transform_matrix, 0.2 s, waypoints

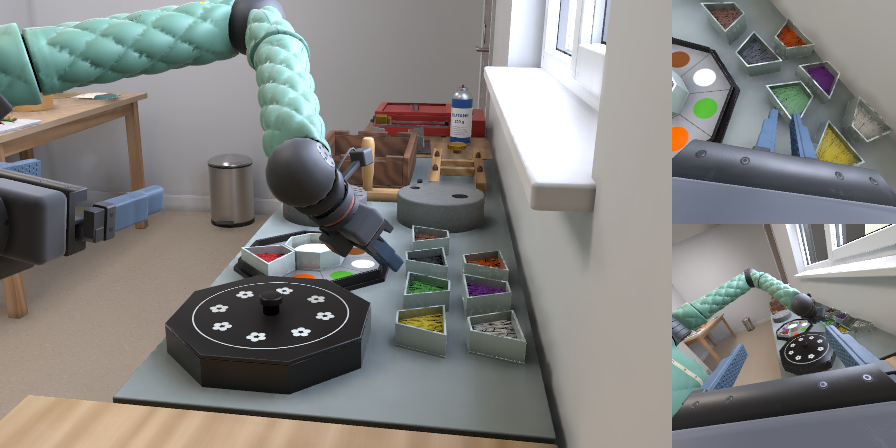R 613 -246 292, 14 99 -7, 98 -15 -12, 110. L 823 182 83, 50 49 -71, 70 -71 0, 18. Camera 914 -762 437, -17 94 -30, 98 17 0
right matrix: 0.126 0.982 0.138 0.613 0.050 -0.145 0.988 -0.246 0.991 -0.117 -0.068 0.292; gripper: 0.110
left matrix: 0.508 0.702 0.498 0.823 0.500 -0.712 0.494 0.182 0.701 -0.002 -0.713 0.083; gripper: 0.018

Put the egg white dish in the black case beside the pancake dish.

right matrix: 0.125 0.983 0.138 0.613 0.051 -0.145 0.988 -0.246 0.991 -0.116 -0.069 0.292
left matrix: 0.589 0.541 0.601 0.916 0.380 -0.841 0.385 0.133 0.714 0.002 -0.701 0.078
